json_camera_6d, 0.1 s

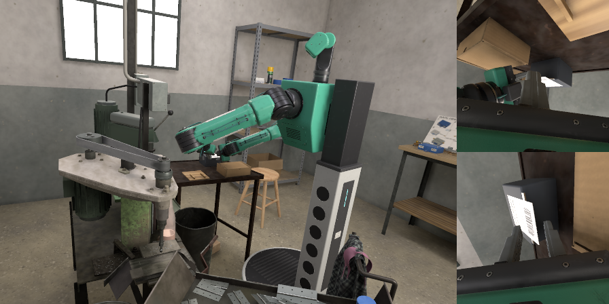R -73 28 1913, -46 23 86, 18 97 -16, 33. L -114 31 1748, 17 51 84, -94 -17 29, 0. Base. Camera 836, 9 -96 -27
{"right": {"position": [-0.073, 0.028, 1.913], "rotation": [0.868, -0.078, 0.490, 0.180, 0.970, -0.165], "gripper": 0.033}, "left": {"position": [-0.114, 0.031, 1.748], "rotation": [-0.288, 0.844, -0.452, -0.943, -0.168, 0.288], "gripper": 0.000}, "base": [0.000, 0.000, 0.000]}

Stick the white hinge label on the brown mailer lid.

{"right": {"position": [-0.079, 0.032, 1.924], "rotation": [0.867, -0.078, 0.492, 0.181, 0.970, -0.165], "gripper": 0.033}, "left": {"position": [-0.114, 0.031, 1.748], "rotation": [-0.287, 0.844, -0.454, -0.943, -0.166, 0.289], "gripper": 0.000}, "base": [0.000, 0.000, 0.000]}
